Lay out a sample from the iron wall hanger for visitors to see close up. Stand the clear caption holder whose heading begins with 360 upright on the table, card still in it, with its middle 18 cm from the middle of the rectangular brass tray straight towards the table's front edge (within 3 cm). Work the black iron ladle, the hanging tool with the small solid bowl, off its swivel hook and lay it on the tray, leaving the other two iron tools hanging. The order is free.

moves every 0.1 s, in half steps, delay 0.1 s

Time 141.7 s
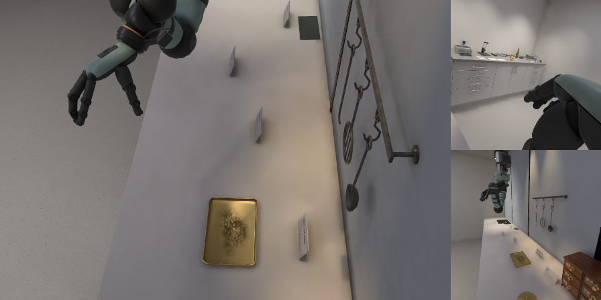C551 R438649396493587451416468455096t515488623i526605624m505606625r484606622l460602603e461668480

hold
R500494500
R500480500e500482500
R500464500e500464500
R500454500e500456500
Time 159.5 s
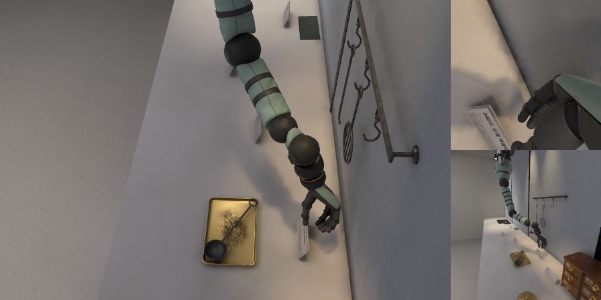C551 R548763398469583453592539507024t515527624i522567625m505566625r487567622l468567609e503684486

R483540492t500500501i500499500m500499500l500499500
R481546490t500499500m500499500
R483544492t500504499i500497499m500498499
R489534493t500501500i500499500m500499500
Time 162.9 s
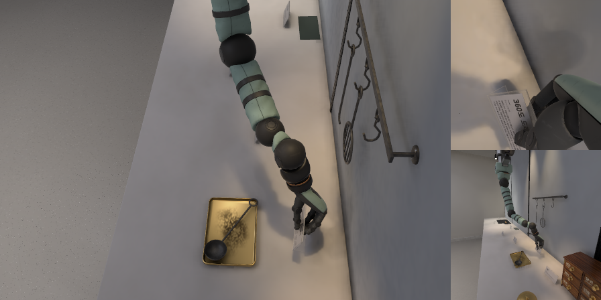C551 R540764396469583453592539507000t515539624i521555626m505552625r489549622l472549609e500684486

R484500500
R463498504500498500500
R437498508500496500500
R419498508
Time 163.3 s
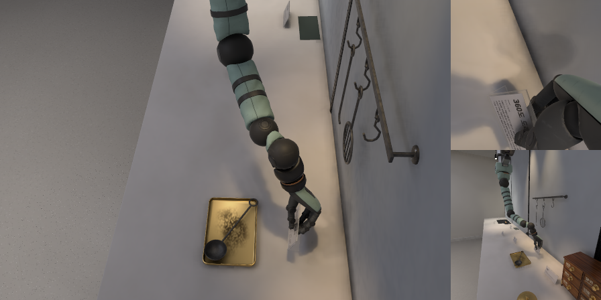C551 R534764397469583453592539508000t515540624i521555626m505552625r489549622l472549609e498685487

R405498509500496500500
R399498510500496500500
R394498511500496500500
R394498511500496500500
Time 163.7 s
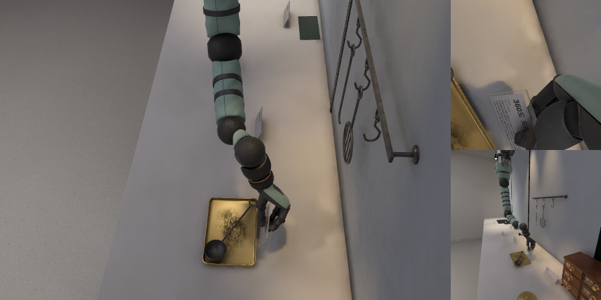C551 R513763399471583452592538510000t515539624i521555626m505552625r489549622l472549609e491687492

R394498511502496500500
R395496510502496500500
R395496510
R396498512500496502500
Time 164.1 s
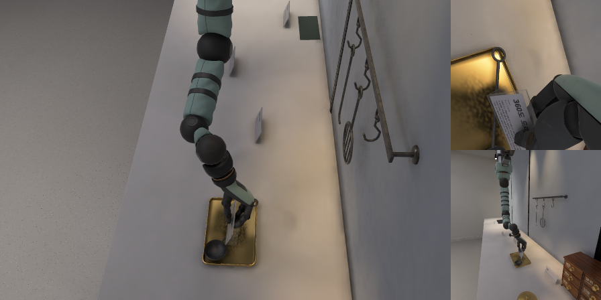C551 R490762401473583451592538513000t515539624i521555626m505552625r489549622l472549609e484687493

R396498512
R395496510500496500500
R395496510502496500500
R397500510502496500500
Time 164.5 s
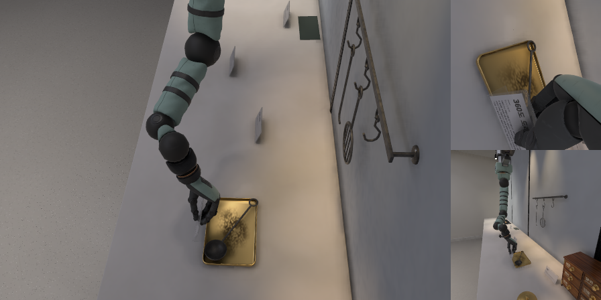C551 R467762404474583450591538516000t515539624i521555626m505552625r489549622l472549609e475686491

R407518509
R421538508500498500500
R449550507
R474552503
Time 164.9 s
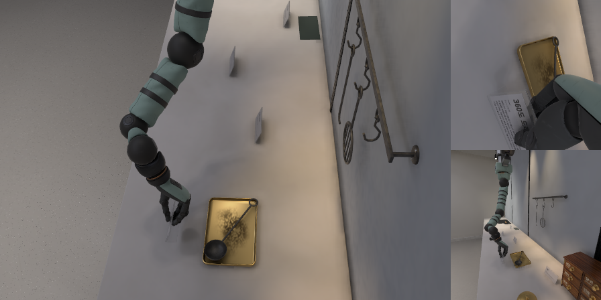C551 R448767406476583450591538518000t515539624i521555626m505552625r489549622l472549609e465682485

R494544501
R498530500t501513496i499491497m500497499r500498499
R500514500t500504499i500497499m500499500r500499500
Rt500499500i500501500m500501500r500501500
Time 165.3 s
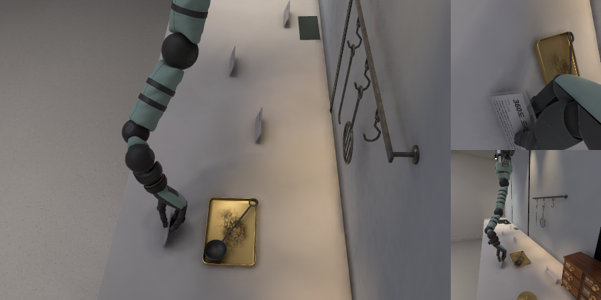C551 R446776406475583450591538518000t515539624i521555626m505552626r489549622l472549609e461679482

R500500500l500501500
Ri500501500r500501500l500502500
Rt500499500i500501500m500501500r500501500
Rt500497500i500503500m500503500r500503500l499504500
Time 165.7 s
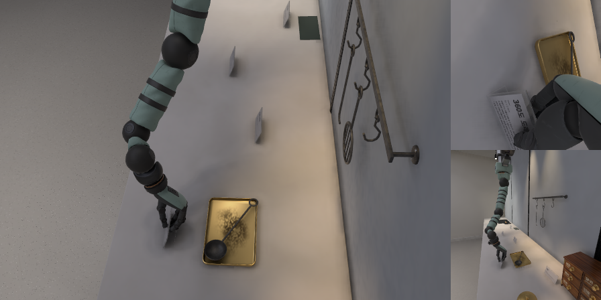C551 R446776406475583450591538518002t515538625i521557626m505553626r489550622l471550609e461679482

Rt500493499i501506499m500509499r499508500l498508500
Rt500494500m500508500r499510499l497513501
Rt500497500i500503500l498509500
Rr499506500l499506500
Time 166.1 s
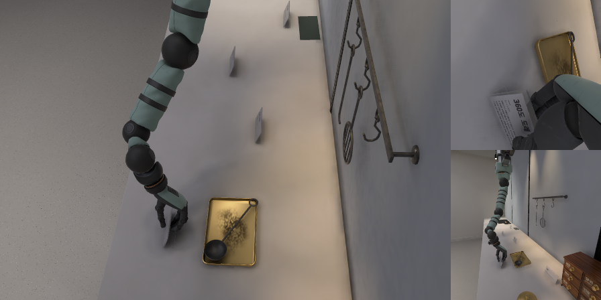C551 R446776406475583450591538518015t515532624i522562625m505561625r488558622l469560610e461679482

Rr500503500
hold
hold
R506486501t500497500i500503500m500503500r500503500l499503500
R512470499t500499500i500501500m500501500r500501500l500501500
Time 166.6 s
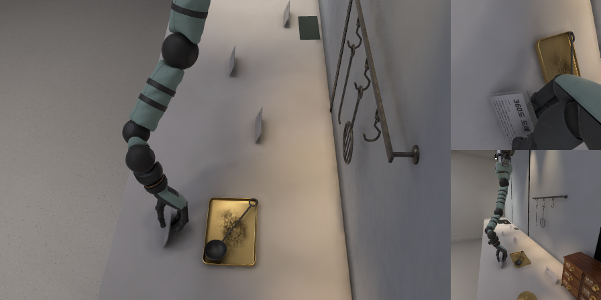C551 R446776406475583450591538518015t515532624i522562626m505562626r488562621l469563610e461679482

R518452498500502498500t500496500i500504500m500504500r500504500l499504500
R519438494498508496500t500493500i501506500m500506500r499506500l499506500
R509446495495516491500t500490500i501509500m500510500r499510500l498509500
R497462494493522485500t500489500i501511500m500511500r499511500l498510500
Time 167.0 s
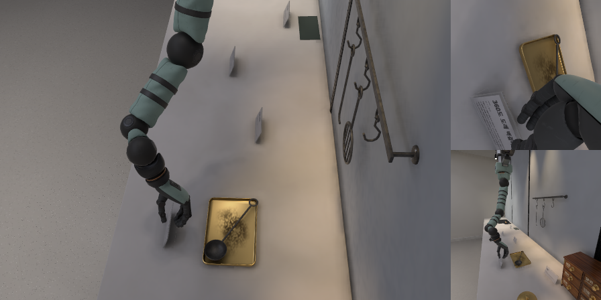C551 R449766405475583450592537516023t515528624i522566626m505566626r487566621l468568610e465682486

R487472491492526481500t500489500i501511500m500511500r499511500l498511500
R485476488492528481500t500491500i501509500m500509500r499509500l498508500
R487480493492528481500
R487480491492528483500r500502500
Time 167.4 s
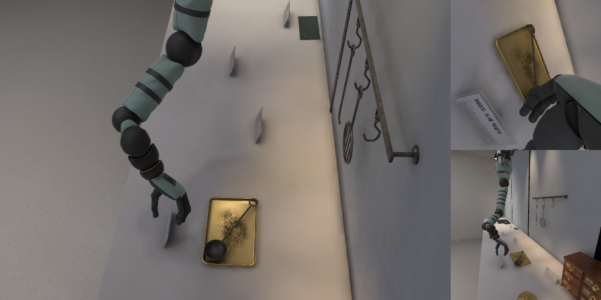C551 R447759404475583450596526496050t515515624i523579626m505580626r486580622l465580610e463682488

R487480493492526483500
R489482493493522485500
R490488495495516489500
R496492496497510494500
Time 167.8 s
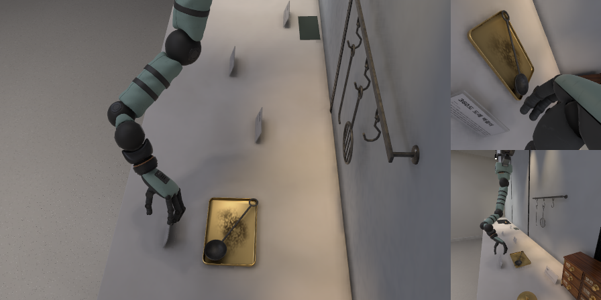C551 R444754402476584450596513476054t515512624i524582626m505582626r486582622l465582610e462682490

R498496498
hold
hold
hold
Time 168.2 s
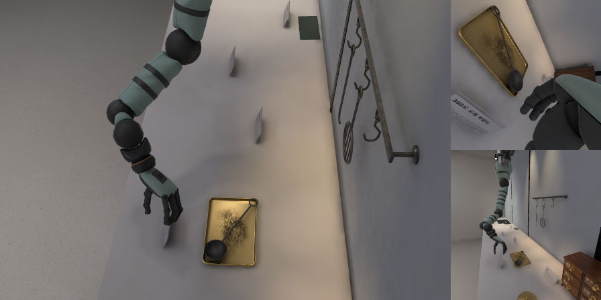C551 R444753401476583450595510471054t515512624i524582626m505582626r486582622l465582610e462683491

hold
hold
hold
hold
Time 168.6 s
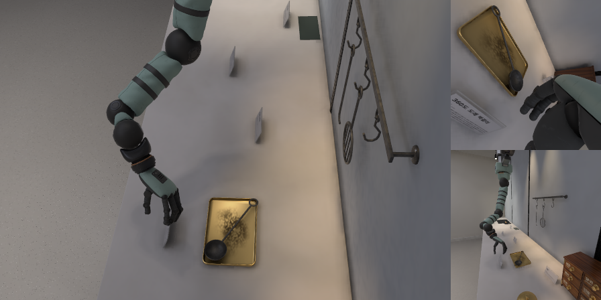C551 R444753401476583450595510471054t515512624i524582626m505582626r486582622l465582610e462683491

hold
hold
hold
hold
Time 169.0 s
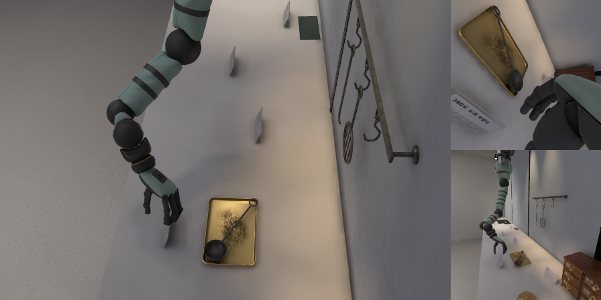C551 R444753401476583450595510471054t515512624i524582626m505582626r486582622l465582610e462683491

done
